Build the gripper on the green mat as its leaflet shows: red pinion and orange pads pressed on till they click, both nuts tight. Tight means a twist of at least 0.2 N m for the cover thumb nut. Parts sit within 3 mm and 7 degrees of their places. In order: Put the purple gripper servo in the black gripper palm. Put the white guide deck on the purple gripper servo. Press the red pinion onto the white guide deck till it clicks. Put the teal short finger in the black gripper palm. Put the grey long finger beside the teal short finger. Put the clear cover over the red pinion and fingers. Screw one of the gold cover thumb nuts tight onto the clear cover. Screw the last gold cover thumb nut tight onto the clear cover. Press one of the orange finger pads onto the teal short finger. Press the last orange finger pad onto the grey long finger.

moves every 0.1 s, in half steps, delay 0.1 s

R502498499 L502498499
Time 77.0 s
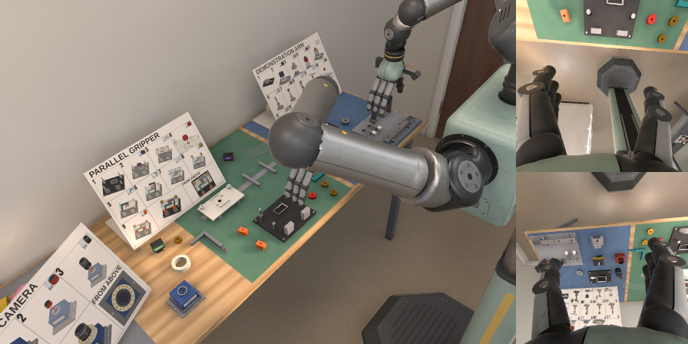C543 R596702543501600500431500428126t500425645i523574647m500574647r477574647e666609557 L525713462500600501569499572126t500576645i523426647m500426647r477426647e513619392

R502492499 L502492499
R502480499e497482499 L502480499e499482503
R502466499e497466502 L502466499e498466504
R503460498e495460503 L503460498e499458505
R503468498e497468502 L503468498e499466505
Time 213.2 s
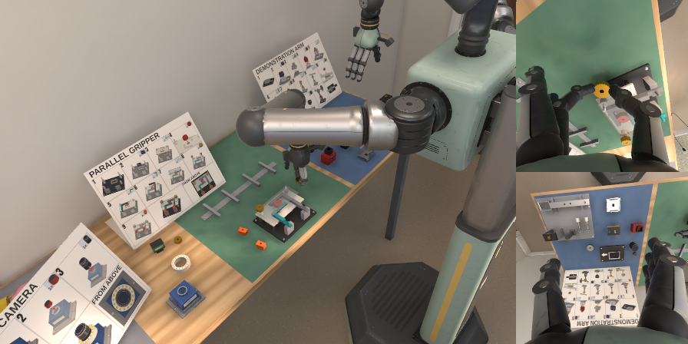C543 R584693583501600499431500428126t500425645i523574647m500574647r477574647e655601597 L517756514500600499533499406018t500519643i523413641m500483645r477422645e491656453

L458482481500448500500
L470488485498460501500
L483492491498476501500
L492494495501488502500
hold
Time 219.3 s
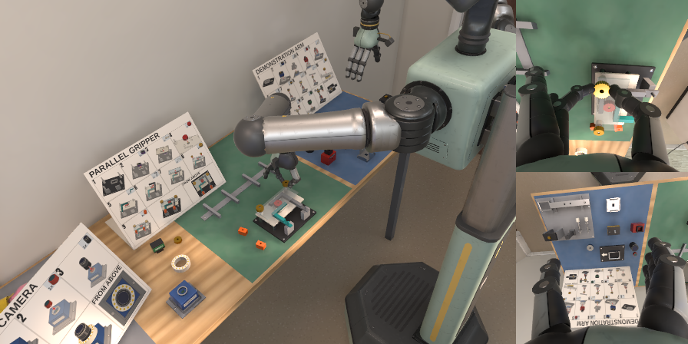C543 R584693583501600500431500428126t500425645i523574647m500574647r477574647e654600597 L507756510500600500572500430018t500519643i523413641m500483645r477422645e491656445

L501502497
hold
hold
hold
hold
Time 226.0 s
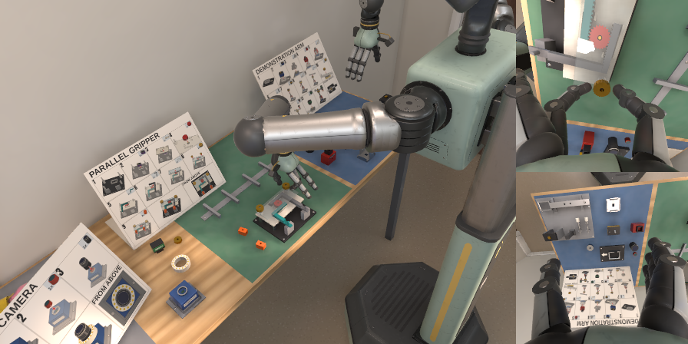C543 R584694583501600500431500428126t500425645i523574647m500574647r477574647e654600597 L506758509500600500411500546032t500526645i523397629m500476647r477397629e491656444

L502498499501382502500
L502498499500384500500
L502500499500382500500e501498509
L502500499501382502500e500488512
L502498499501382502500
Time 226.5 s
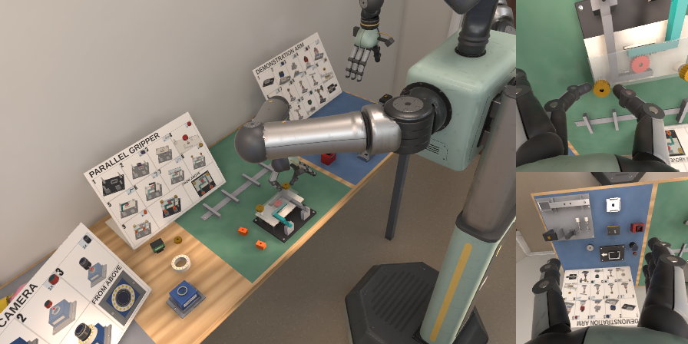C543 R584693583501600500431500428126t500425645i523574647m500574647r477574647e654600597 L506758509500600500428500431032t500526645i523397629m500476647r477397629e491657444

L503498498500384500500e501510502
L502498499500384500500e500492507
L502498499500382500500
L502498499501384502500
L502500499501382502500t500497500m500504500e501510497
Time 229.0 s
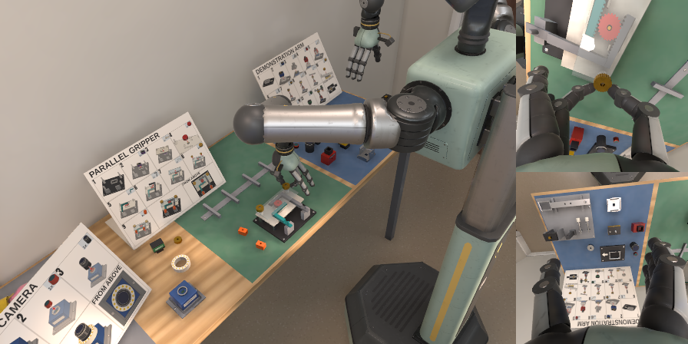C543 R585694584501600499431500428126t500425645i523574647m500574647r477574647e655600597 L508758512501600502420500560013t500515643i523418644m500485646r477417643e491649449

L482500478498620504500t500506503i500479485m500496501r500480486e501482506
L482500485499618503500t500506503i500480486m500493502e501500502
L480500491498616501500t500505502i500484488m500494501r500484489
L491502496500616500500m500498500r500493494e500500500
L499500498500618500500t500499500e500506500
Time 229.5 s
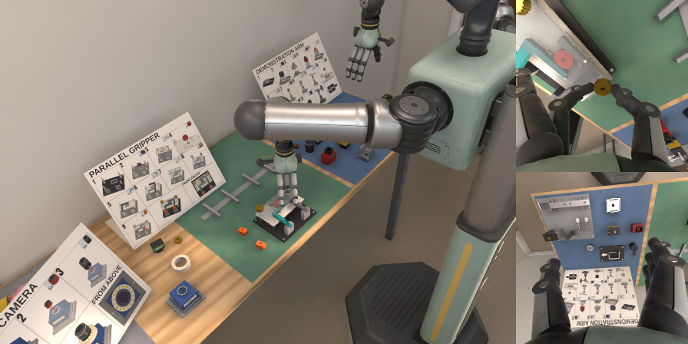C543 R583693583501600500431500428126t500425645i523574647m500574647r477574647e654601596 L506758509500600500520500598024t500522646i523399631m500481647r477400631e491646448

L503498498500618500500t500498500m500501500
L503498498500616500500t500497500e500500504
L502498499500616500500t500502500m500496500
L502500499500618500500t500505499m500495499
L500498500500590500500m500495499
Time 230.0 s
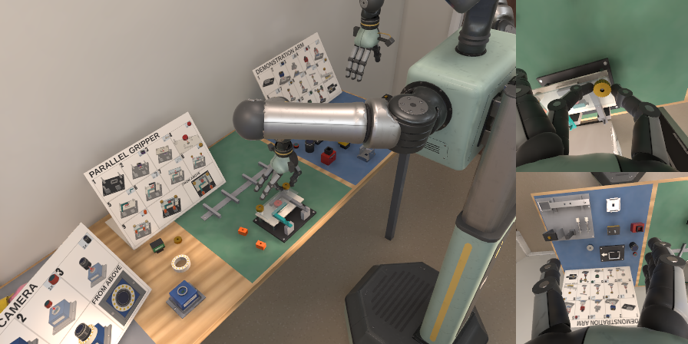C543 R584693583501600500431500428126t500425645i523574647m500574647r477574647e654600597 L506758509500600500597500524026t500523646i523398629m500479647r477397629e491645449

L502498499500542500500t500503499m500497500
Lt500500499m500499500
L502498499500500500500
hold
L502496499500472500500
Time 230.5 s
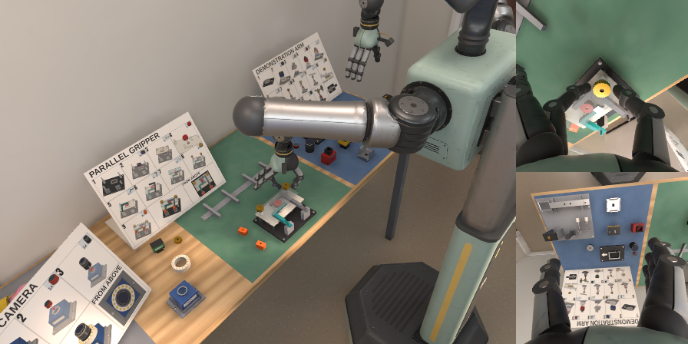C543 R584693583501600500431500428126t500425645i523574647m500574647r477574647e655600597 L506759509500600500600500493032t500526645i523398629m500476646r477397629e491645450

L502494499500424500500
L502494499500394500500
L502496499500384500500
L500498500501382502500
L502500499499382503500
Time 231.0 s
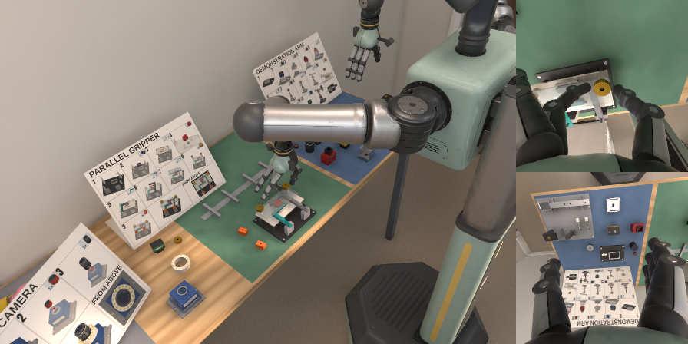C543 R584693583501600500431500428126t500425645i523574647m500574647r477574647e655600597 L506758509500600500580500560032t500525644i523398629m500476646r477397629e491648447

L503500501500384500500
L503498501500382500500e498514497
L502498499499382503500
L502498499499384503500
L502498499500382500500e500514500
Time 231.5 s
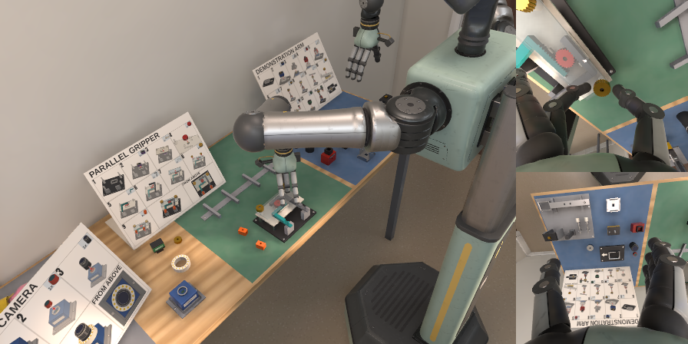C543 R584694583501600500431500428126t500425645i523574647m500574647r477574647e655601596 L506758509500600500481500598032t500525644i523398629m500476646r477397629e491653446

L501498497500382500500
L502498499501384502500
L502500499499382503500
L502500499498384501500e500508500
L502498499500384500500
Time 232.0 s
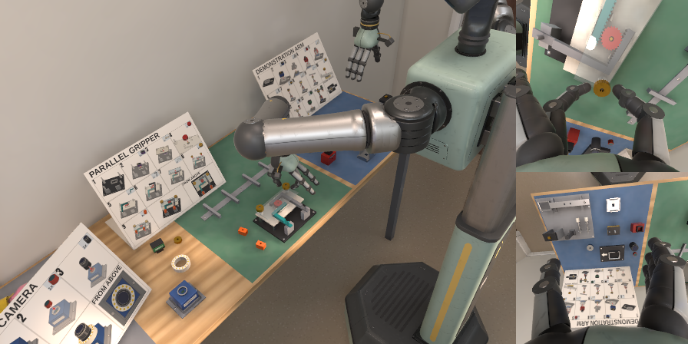C543 R584693583501600500431500428126t500425645i523574647m500574647r477574647e654601597 L506758509500600500403500524032t500525644i523398629m500476646r477397629e491658444

L502498499501382502500e500500504
L502498499501382502500e500496504
L502498499500384500500
L502500499500382500500e500506500
L503500498498382501500e499490505
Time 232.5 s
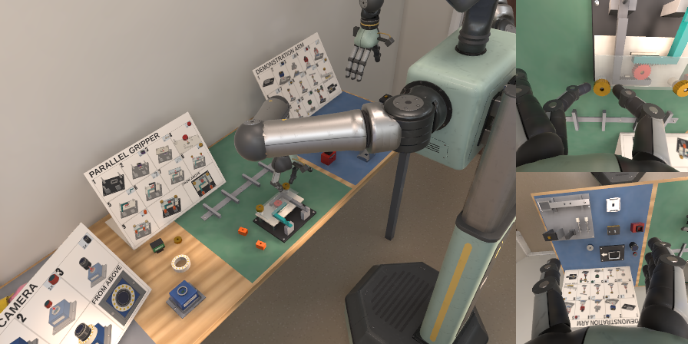C543 R584693583501600500431500428126t500425645i523574647m500574647r477574647e654600597 L506758509500600500436500423032t500525644i523398629m500476646r477397629e491658443

L502496499499382503500
L502496499501384502500
L502500499500382500500e501510497
L502500499500382500500t500498500m500503500
L503502501501382502500t500496500m500504500
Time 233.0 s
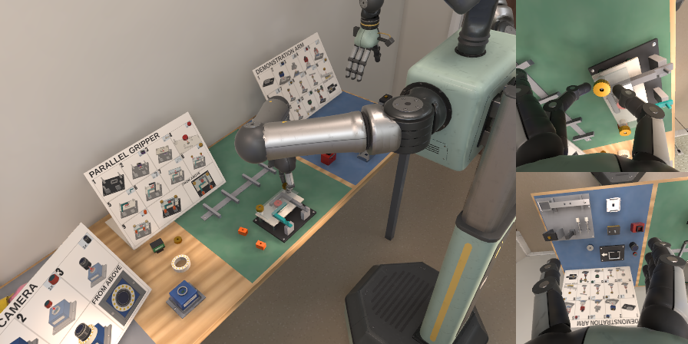C543 R584693583501600500431500428126t500425645i523574647m500574647r477574647e655600597 L506758509500600500552500414032t500525644i523398629m500476646r477397629e491660443

L502504499501408502500m500504500
L502500499500456500500t500496500m500504500
L502498499500518500500t500498500m500504499r500500501
L502498499500574500500t500488496i500503503m500519493r500503503e499486510
L502498499500606500500t500478490i500506505m500534483r500506505
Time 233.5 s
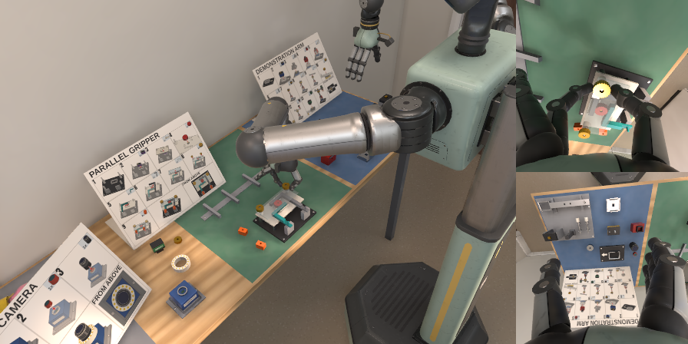C543 R584693583501600500431500428126t500425645i523574647m500574647r477574647e655600597 L506758509500600500579500439023t500521645i523398629m500480646r477397629e491661443

L502498499500616500500t500475488i500506505m500537479r500506505
L503498498500618500500t500478489i500506505m500533482r500506505e499484505
L503498498499618498500t500479491i500506505m500531484r500506505
L502496499499618498500t500480492i500507505m500529486r500507505
L502496499499618498500t500481492r500507505
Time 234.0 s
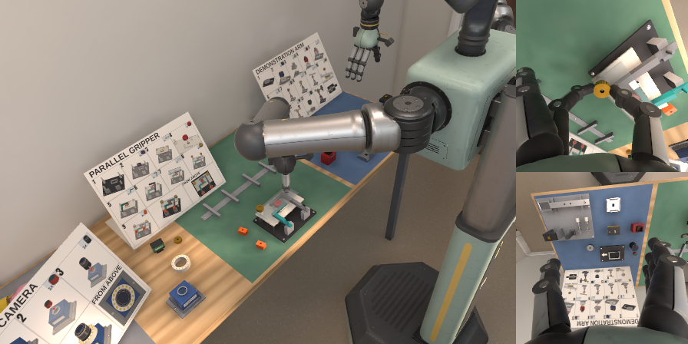C543 R584694583501600500431500428126t500425645i523574647m500574647r477574647e655601597 L506759509500600500492500400019t500519644i523405636m500483645r477405635e491658444

L502498499500616500500t500482493m500528487r500507504e500482507
L502498499500620500500i500504503m500527487r500507504
L502496499500620500500t500483493i500505503m500526488
L501498497499616498500i500503502m500525489r500506503e500484512
L501498497499616498500t500483494i500500499
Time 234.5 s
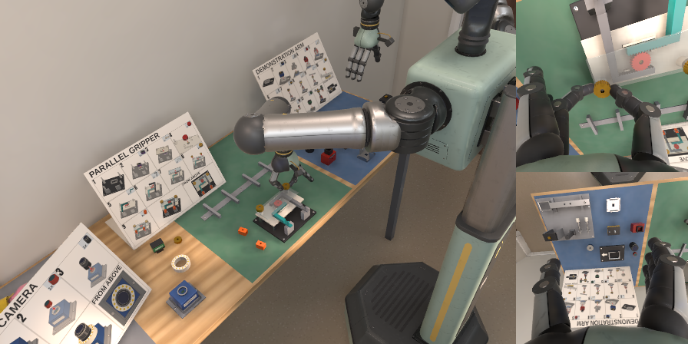C543 R584693583501600500431500428126t500425645i523574647m500574647r477574647e655601597 L506759509500600500406500465019t500520644i523413641m500483646r477415642e491654445

L502498499500618500500i500501500m500524489r500504502
L502498499502616499500t500484494r500504502e502484511
L501498497502618499500t500485494i500505503m500523490
L501498497500616500500m500522491
L502498499500616500500t500486495i500504502e502480515
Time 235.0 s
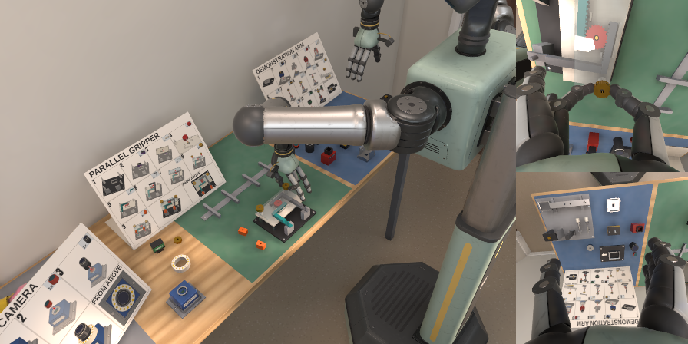C543 R584694583501600500431500428126t500425645i523574647m500574647r477574647e655601597 L506759509500600500436500577019t500519644i523417643m500483646r477421645e491649448

L502498499500618500500m500521491
L502498499500618500500t500487495e500498504
L502498499500618500500i500501500m500520492
L501498497501618497500i500502500e500500500
L502498499499620498500m500519492e499506503
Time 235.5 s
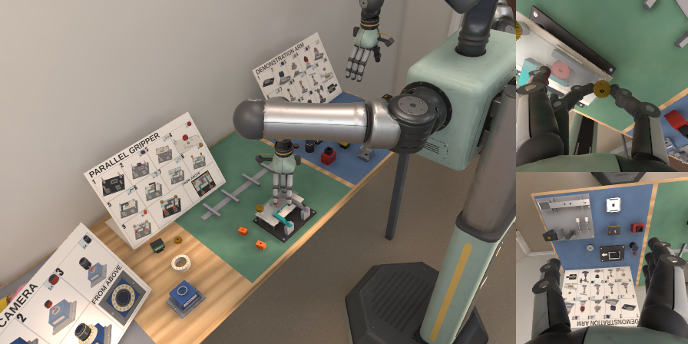C543 R584693583501600500431500428126t500425645i523574647m500574647r477574647e655601596 L506759509500600500541500591019t500520644i523421645m500482646r477422645e491646449

L502498499500618500500t500487495
L502498499502618499500t500494498m500510497
L502498499502618499500t500501500i500499500m500501500
L502498499500592500500m500499500
L501498497500542500500
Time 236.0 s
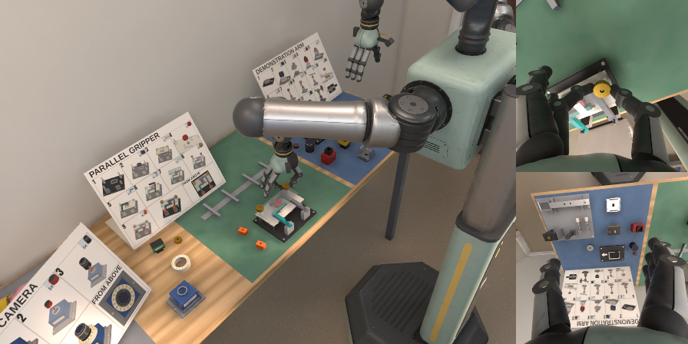C543 R584694583501600500431500428126t500425645i523574647m500574647r477574647e654600597 L506759509500600500600500505022t500521644i523421644m500481646r477422645e491644450

Lt500501500
L502500499m500499500
Lt500503500m500497500
L502498499t500503500
L502498499500472500500t500504500e502498508
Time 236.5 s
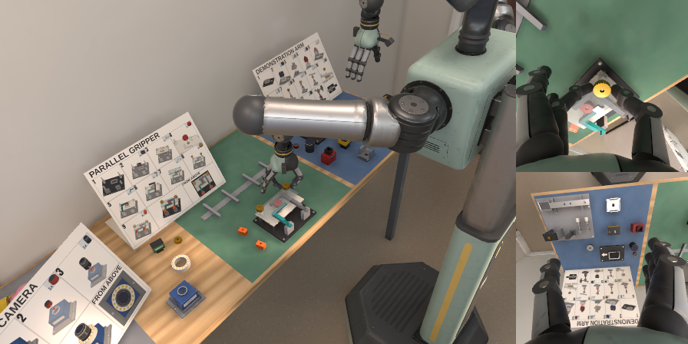C543 R584693583501600500431500428126t500425645i523574647m500574647r477574647e654600597 L506759509500600500600500494027t500523644i523421645m500478646r477422645e491644450

L502496499498424501500i500497499r500497499
L502494499498394501500t500501500i500488493m500499500r500487492
L502496499501384502500i500485491m500499500r500486492
L502498499501384502500i500485490r500486492
L503498498498384501500i500487491m500499500r500487491
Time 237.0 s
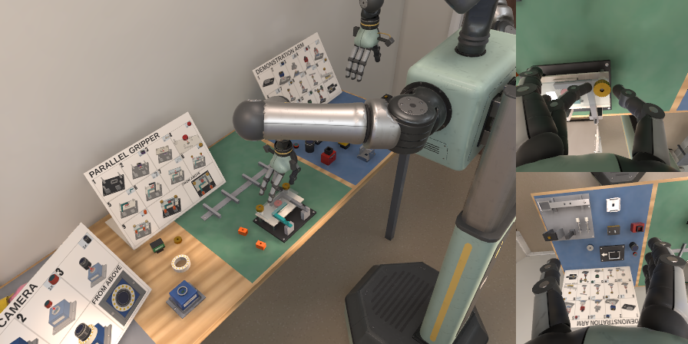C543 R584693583501600500431500428126t500425645i523574647m500574647r477574647e655601596 L506758509500600500564500577031t500526644i523407636m500477646r477408638e491648448

L502498499499384503500r500490492e499516498
L500500500501380502500i500495496
L502500499501382502500i500498498
L502498499501382502500r500498498e499516498
L502498499500382500500i500498498
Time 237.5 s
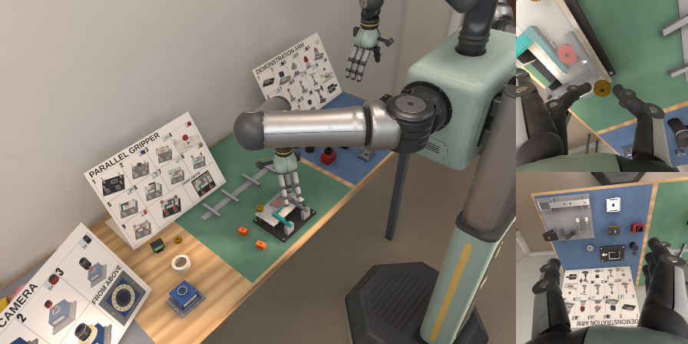C543 R584693583501600500431500428126t500425645i523574647m500574647r477574647e654600597 L506758509500600500458500591032t500526645i523399631m500476647r477398630e491653446

L502498499500382500500
L502498499499382503500e500512500
L502498499499382503500
L503498501500382500500
L502498499500382500500e501516502
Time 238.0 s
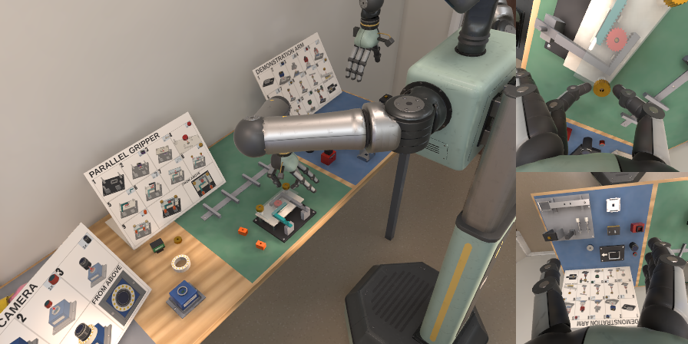C543 R584694583501600500431500428126t500425645i523574647m500574647r477574647e655601597 L506758509500600500401500513032t500526645i523399631m500476647r477398629e491656445

L502500499499382503500
L502498499499382503500e501512502
L503498498500382500500e499490503
L502500499501382502500
L502498499501382502500
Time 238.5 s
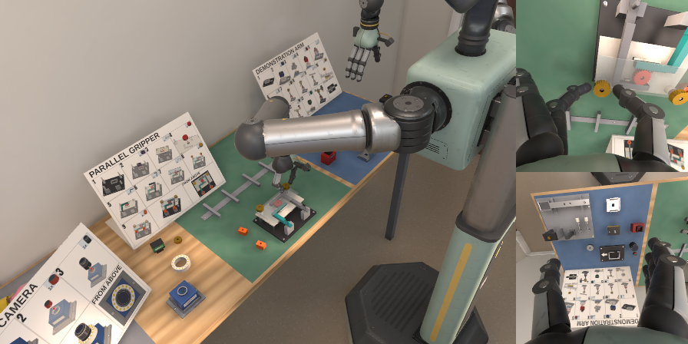C543 R584694583501600500431500428126t500425645i523574647m500574647r477574647e654600597 L506758509500600500445500416032t500526645i523399631m500476647r477398629e491658444

L502498499500380500500e500502500
L502498499500382500500e500490507
L502498499499384503500
L502500499499382503500t500497500i500498498m500503500e501512502
L502502499501384502500t500496500m500505500
